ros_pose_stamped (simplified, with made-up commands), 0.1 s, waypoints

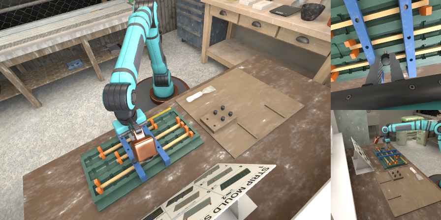R 465 -651 129, 0 1 -100, 36 93 1, 16. Base. Camera 822 -851 695, -45 50 -74, 80 59 -9
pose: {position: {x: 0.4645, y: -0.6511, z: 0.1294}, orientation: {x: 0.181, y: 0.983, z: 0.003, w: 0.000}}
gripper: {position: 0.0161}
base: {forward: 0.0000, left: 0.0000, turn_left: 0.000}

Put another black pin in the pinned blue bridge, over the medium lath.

pose: {position: {x: 0.4417, y: -0.6842, z: 0.1202}, orientation: {x: 0.181, y: 0.983, z: 0.002, w: -0.001}}
gripper: {position: 0.0001}
base: {forward: -0.0001, left: 0.0003, turn_left: 0.000}
